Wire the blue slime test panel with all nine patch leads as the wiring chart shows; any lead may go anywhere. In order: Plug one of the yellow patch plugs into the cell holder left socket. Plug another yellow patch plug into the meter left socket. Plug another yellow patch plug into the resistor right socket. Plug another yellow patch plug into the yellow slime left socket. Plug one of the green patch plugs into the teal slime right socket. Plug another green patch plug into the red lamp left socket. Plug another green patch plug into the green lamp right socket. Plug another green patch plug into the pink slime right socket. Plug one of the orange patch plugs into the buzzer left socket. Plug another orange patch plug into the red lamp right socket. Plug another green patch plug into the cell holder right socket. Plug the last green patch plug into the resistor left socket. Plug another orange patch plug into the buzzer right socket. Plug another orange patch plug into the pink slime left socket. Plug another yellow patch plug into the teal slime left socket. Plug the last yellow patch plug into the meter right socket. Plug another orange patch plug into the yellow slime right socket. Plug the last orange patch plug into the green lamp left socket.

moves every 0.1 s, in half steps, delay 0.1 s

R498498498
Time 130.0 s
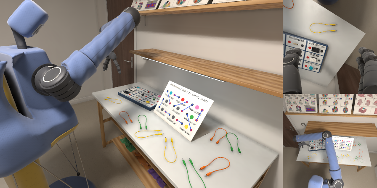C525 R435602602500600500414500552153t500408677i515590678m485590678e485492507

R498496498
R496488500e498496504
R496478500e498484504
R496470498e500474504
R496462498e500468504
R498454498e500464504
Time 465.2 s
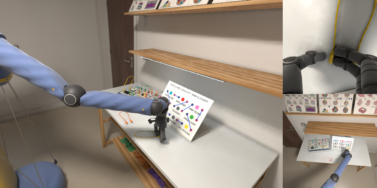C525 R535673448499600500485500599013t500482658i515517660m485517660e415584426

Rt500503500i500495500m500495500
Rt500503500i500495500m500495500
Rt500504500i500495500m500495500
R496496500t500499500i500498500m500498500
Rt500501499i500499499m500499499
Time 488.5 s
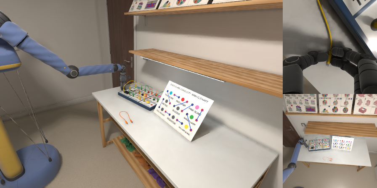C525 R455672651500600500501500400005t500485659i515512660m485512660e349599575

Rt500502499i500498499m500498499
R496498500t500504498i500497498m500497498
hold
hold
hold
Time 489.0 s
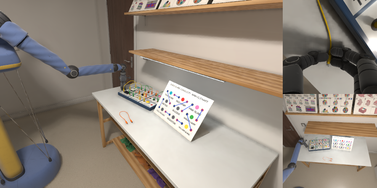C525 R455673651500600500501500400004t500485659i515511660m485512660e349599575

hold
R498498498
R496494498
R496490498
R498484498
R500470498502500498500
R500452498501500494500
R501432494503498490500t500504498i500497499m500496499
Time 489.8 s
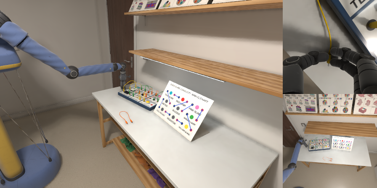C525 R455667651502600501501501400002t500486658i515510660m485511660e348601573

R507412491504496483500
R510396487505494477500t500505497i500496498
R512386484507492471500m500495498
R516384480506492467500
R521390477506492467500
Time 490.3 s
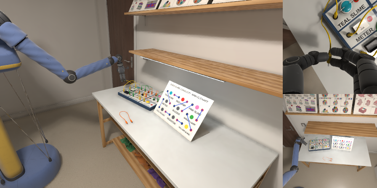C525 R459640647524597507507505400002t500486659i515510660m485511660e347608560

R534408468506490465500
R547432456506490463500
R564458442505492461500
R577478432505492459500e490526433
R582494428505492459500e482528434
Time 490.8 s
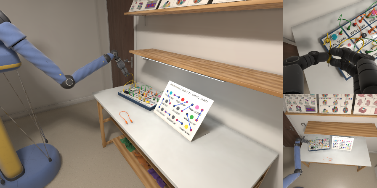C525 R474625635554583514517505402002t500486659i515510660m485511660e348613542

R580506428505492461500e478528438
R569520439504494465500
R555536451504496469500
R538552465503496475500
R523564475502498482500
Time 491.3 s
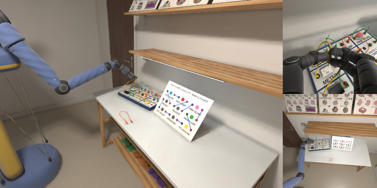C525 R492632620574565520524502403002t500486659i515510660m485511660e343619529

R516570482502498484500e485512478
R514572484502498486500e487508479
R514566484501498488500e490506487
R510556487501498490500e493504493
R505542489501500492500e498504496
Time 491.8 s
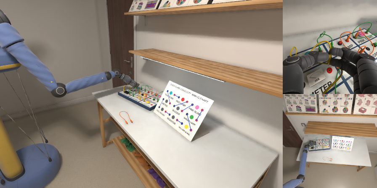C525 R496650616580556521525500403002t500486659i515510660m485511660e339622524

R501524494
R500508498
hold
hold
R500506502
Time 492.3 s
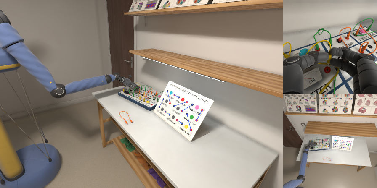C525 R497654616581555521525500403002t500486659i515510660m485511660e339622524

R500516504
R498518502
R494512499
R492510497
R492510497
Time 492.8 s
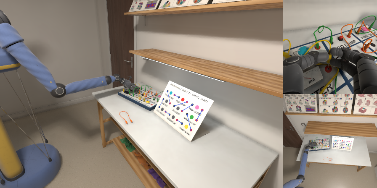C525 R497658616581555521525500403002t500486659i515510660m485511660e338622525

R489512495
R487512495
R487510495
R490506497
R490504497500500498500
